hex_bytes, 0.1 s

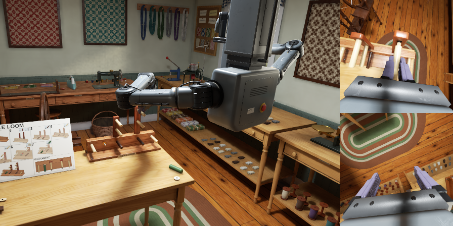R 515 406 1840, -13 99 7, -25 -10 96, 94. L -150 550 1597, -27 82 51, 89 0 46, 17. Base. Camera 836, 2 33 95, 100 -6 0

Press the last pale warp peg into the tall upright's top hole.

80080080080080080000080B80D80880F7E47E8FEF800800800
